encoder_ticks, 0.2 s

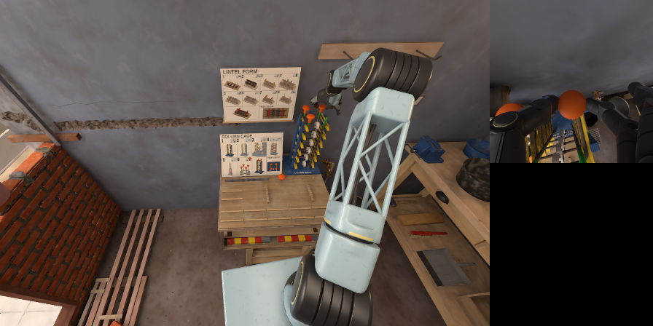R joints 32 47 10 73 -11 26 92, 940 -420 468, 53 -22 -82, -37 -93 1, 36, tips 0 -30 175, 30 95 176, 0 29 177, -30 94 176. Torso joints 728. Base. Camera 19 190 1079, 67 -11 -74, -16 -99 0
2414,2580,2167,2876,1923,2343,3098,36,0,-30,175,30,95,176,0,29,177,-30,94,176,728,0,0,2048

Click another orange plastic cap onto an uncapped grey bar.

2414,2583,2167,2878,1925,2338,3098,22,0,-21,173,30,94,176,0,15,174,-30,94,176,728,0,0,2048
